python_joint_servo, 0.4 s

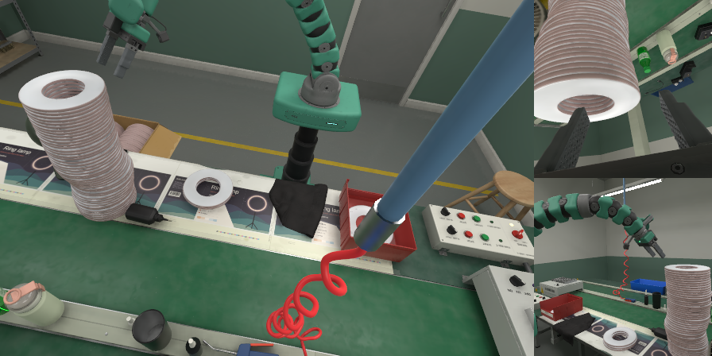R joints 82 12 -17 12 50 18 -36, 509 -589 494, 56 -36 -75, 54 84 0, 73. Torso joints 374. Camera 1107 -134 860, -66 -2 -75, -15 98 11
arm.servo_j([1.431, 0.201, -0.289, 0.215, 0.868, 0.321, -0.621])
arm.gripper.move(0.073)
torso.move(0.374)

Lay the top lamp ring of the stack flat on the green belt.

arm.servo_j([1.445, 0.215, -0.283, 0.198, 0.833, 0.323, -0.595])
